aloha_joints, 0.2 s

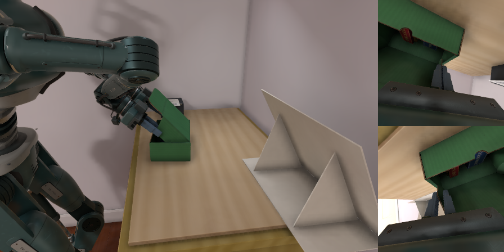R joints 85 1 -118 110 -142 101 -37, 420 -9 904, 73 -22 -64, 37 92 11, 14. L joints 41 57 -73 128 7 -61 78, 461 169 905, 76 -18 -62, 13 98 -12, 1. Torso joints 426. Base. Camera 321 -760 1237, 24 89 -39, 96 -27 0
[0.716, 0.989, -1.267, 2.233, 0.126, -1.062, 1.366, 0.01, 1.487, 0.021, -2.062, 1.926, -2.476, 1.763, -0.644, 0.12, 0.426, 0.000, 0.000, 0.000]

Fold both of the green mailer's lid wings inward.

[0.712, 0.986, -1.270, 2.225, 0.130, -1.062, 1.369, 0.00, 1.519, 0.007, -2.079, 1.959, -2.425, 1.742, -0.652, 0.12, 0.429, 0.000, 0.000, 0.000]
